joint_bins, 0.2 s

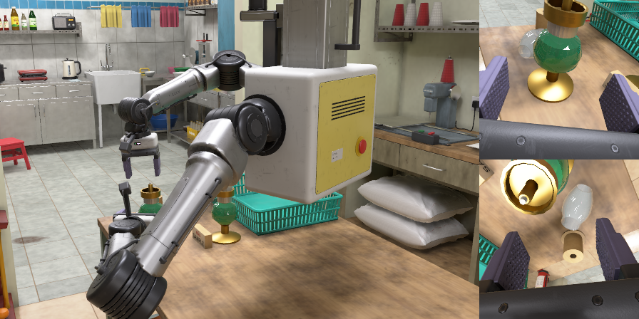R joints 103 -2 -110 83 -70 75 130, 478 105 1006, -6 -5 -100, 77 64 -8, 69. L joints -14 57 -21 128 132 -12 90, 374 202 923, 58 -81 -7, -81 -59 0, 94. Torso joints 337. Base. Camera -612 1037 1400, 60 -76 -25, -78 -62 0

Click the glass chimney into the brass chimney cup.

121 126 124 104 134 135 126 212 128 128 128 128 128 128 128 255 128 128 128 128
